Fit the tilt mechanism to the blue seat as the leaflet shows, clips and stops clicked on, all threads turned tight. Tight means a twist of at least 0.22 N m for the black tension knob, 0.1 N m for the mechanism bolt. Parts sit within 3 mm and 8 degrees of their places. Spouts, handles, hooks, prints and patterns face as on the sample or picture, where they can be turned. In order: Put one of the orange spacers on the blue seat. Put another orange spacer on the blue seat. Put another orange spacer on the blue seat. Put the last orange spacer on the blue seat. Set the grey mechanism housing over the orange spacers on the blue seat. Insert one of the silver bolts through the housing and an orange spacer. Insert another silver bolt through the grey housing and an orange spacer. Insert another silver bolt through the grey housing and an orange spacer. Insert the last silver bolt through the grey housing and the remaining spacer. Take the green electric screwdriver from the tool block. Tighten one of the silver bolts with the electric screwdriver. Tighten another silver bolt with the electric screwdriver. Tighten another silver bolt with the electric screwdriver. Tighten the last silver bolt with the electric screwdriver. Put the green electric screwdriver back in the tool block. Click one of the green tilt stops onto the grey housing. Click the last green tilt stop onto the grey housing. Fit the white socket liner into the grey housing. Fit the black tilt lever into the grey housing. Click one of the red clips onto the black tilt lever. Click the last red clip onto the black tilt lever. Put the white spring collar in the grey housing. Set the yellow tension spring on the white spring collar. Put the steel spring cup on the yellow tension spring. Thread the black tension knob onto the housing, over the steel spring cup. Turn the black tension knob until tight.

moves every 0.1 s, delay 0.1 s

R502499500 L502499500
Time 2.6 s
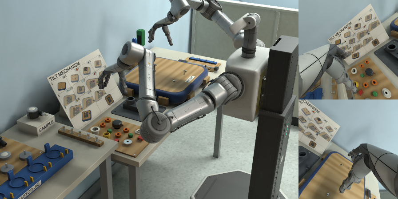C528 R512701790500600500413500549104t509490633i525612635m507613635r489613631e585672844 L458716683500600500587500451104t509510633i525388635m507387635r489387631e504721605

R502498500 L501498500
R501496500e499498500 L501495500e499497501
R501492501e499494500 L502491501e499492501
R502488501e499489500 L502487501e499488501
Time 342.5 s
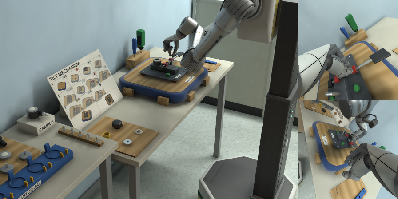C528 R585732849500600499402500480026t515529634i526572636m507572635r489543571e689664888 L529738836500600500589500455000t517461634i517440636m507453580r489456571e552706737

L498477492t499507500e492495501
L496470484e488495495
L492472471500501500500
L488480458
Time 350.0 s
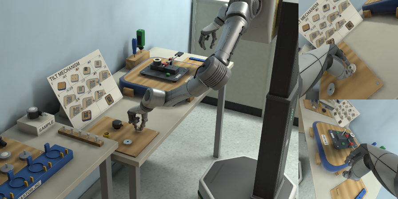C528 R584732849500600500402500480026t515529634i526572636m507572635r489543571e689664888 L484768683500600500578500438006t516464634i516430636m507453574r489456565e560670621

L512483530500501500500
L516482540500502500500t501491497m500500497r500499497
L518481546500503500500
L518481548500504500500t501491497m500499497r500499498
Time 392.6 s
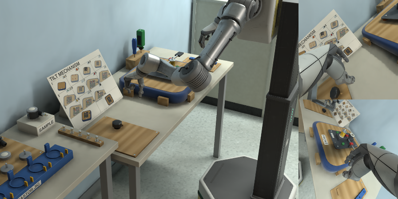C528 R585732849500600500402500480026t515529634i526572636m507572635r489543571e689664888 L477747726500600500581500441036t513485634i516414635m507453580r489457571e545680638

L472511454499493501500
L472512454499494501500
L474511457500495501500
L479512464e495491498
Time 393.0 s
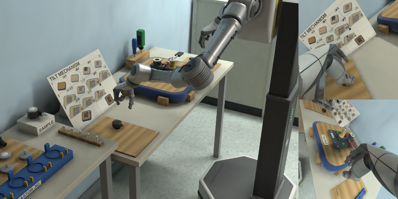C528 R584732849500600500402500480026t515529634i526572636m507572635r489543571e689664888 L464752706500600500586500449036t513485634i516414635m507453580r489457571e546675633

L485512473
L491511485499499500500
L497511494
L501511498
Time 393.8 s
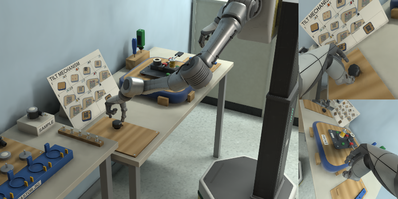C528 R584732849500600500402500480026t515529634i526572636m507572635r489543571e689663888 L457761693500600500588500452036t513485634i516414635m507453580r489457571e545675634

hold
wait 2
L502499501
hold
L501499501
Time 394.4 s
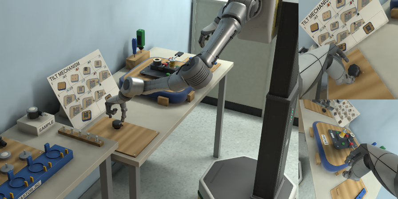C528 R584732849500600500402500480026t515529634i526572636m507572635r489543571e689663888 L457762694500600500588500452036t513485634i516414635m507453580r489457571e545676635

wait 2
Lt500501500i500499501m500500501
Lt499505501i501493502m499500511
Lt498514501i505486501m498490532
Lt497520500i506479499m499460549
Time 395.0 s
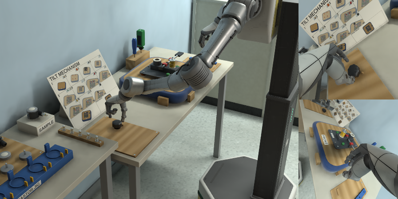C528 R584732849500600500402500480026t515529634i526572636m507572635r489543571e689663888 L457762694500600500588500452042t512489635i517408637m506453588r489457571e545676635

Lt497519498i507485499m500445541
Li505490499m502454520
Lm502471503
hold
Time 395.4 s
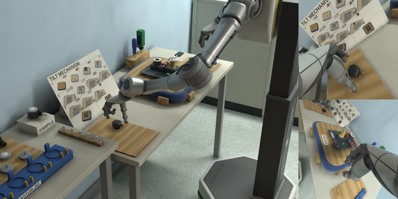C528 R584732849500600500402500480026t515529634i526572636m507572635r489543571e689663888 L457762694500600500588500452098t509509633i525389635m506401637r489457571e545676635

hold
L501503499t501496501i500501500m500504499
L501507499t501492501i500505500m500508500
L501512500t502490501i500507500m500510500
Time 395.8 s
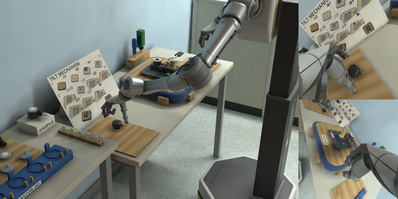C528 R584732849500600500402500480026t515529634i526572636m507572635r489543571e689663888 L457762694500600500588500452103t509509633i525391636m507389635r489457571e545676635

L501514499t502490500i500505499m500510500
L501512499t502491500i500503498m500511500
L501507500t502491500i500504499m500511500
L501502500t502490500i500507500m500510500
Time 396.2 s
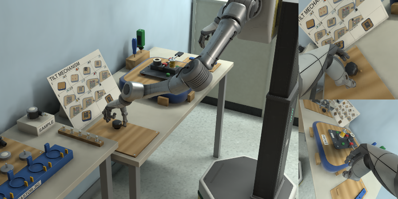C528 R584732849500600500402500480026t515529634i526572636m507572635r489543571e689663888 L457768693500600500588500452078t511496634i525400636m507403635r489457571e545679637

L501500500t501492500i500509500m500505500
Lt500497500i500510500m500503500
Lt500498500i500503500
Li500503500
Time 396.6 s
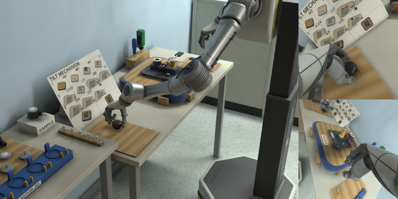C528 R584732849500600500402500480026t515529634i526572636m507572635r489543571e689663888 L457769694500600500588500452059t512486634i525410636m507412635r489457571e545680638

Lt500497500m500502500
Lt500500499i500501500
Lt500497500i500503500m500505500
Lt501496500i500505500m500505500
Lm500505500
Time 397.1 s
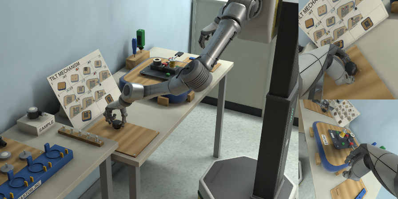C528 R584732849500600500402500480026t515529634i526572636m507572635r489543571e689663888 L457769694500600500588500452052t513484634i525414636m507417636r489457571e545680638

Lt501496500i500506500m500505500
Lt501496500i500506500m500505500
Lt500501500i500506500m500501500
Lt500498499i500502499m500502499
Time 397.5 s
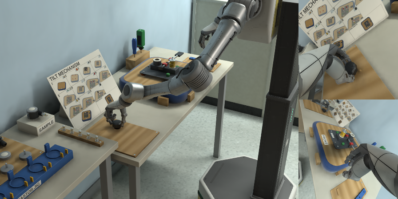C528 R584732849500600500402500480026t515529634i526572636m507572635r489543571e689663888 L457769694500600500588500452044t513481634i525421636m507421636r489457571e545680638

Lt501489498i500504498m500505498r500499498
Lt502479496i499507498m500509497r500500497
Lt502477496i499510498m500510497r500500497
Lt502479496r500500497
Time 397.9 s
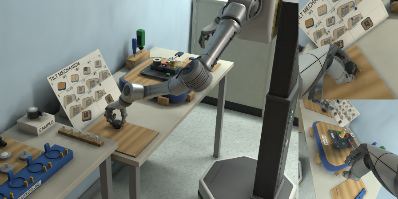C528 R584732849500600500402500480026t515529634i526572636m507572635r489543571e689663888 L457769694500600500588500452041t514479634i526422635m507422635r489457569e545680638

L501495500t501479496i499511498m499511497r500500497
L501492500t501479496r500499497
L502489500t501479496r500499497
L503486502t501479495r500499497
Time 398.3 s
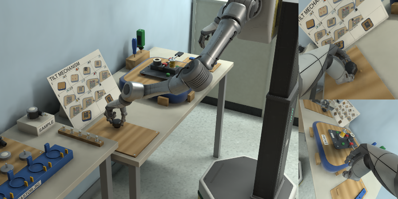C528 R584732849500600500402500480026t515529634i526572636m507572635r489543571e689663888 L457767694500600500588500452041t514479634i526422635m506423635r489456565e545679637

L506480509t501479495r500499497
L512476518t501479495r500499497
L520476530500499500500t501479495r500499498
L525477538t501479495r500499499
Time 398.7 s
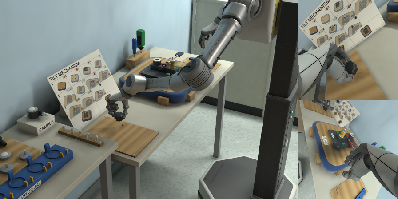C528 R584732849500600500402500480026t515529634i526572636m507572635r489543571e689663888 L461759699500600500588500452041t514479634i526422635m506423635r489454561e546677634

L528480543500498500500t501479496
L528482544t501479496
L528484545500498499500t501479495e498516515
L528484545500498499500t501479495e496517518
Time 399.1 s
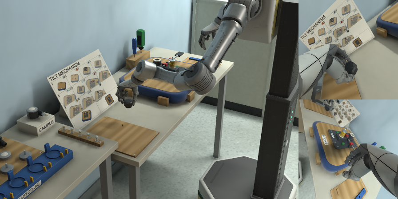C528 R585732849500600500402500480026t515529634i526572636m507572635r489543571e689664888 L472750717500600500589500455041t514479634i526422635m506423635r489454560e549683637

L529484545500498500500t501479495e497519521
L529484544500498500500t501479495
L529483544500498500500t501479495
L529483545501498500500t501479495
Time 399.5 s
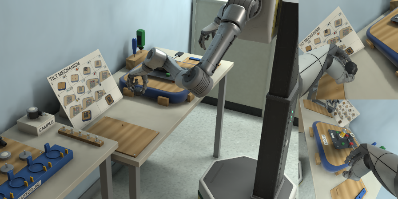C528 R584732849500600500402500480026t515529634i526572636m507572635r489543571e689663888 L484744737500600499591500458041t514479634i526422635m506423635r489454560e548691646

L528484545t501479495
L528484544500498499500t501479495e491518538
L528484544t501479495m500510497e490516541
L528484544500498500500t501479495e492516545
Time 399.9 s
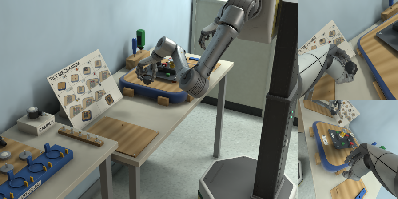C528 R585732849500600500402500480026t515529634i526572636m507572635r489543571e689664888 L495737756500600500592500461041t514479634i526422635m506423635r489454560e546700660

L528484544500498500500t501479495
L529483544500498500500t501479495
L529483544500498499500t501479495
L528484543500498499500t501479495i498511498e498508553
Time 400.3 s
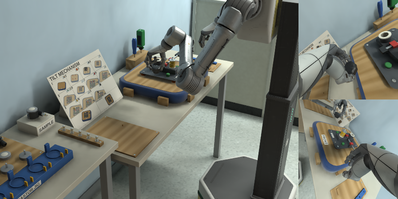C528 R585732849500600500402500480026t515529634i526572636m507572635r489543571e689664888 L507730776500600500593500464041t514479634i526422635m506423635r489454560e544707680

L528484544500498500500t501479495e498504553
L528484543500498500500t501479495e501502554
L528484543t501479496e504501554
L528484542500499500500t501479496e506499553
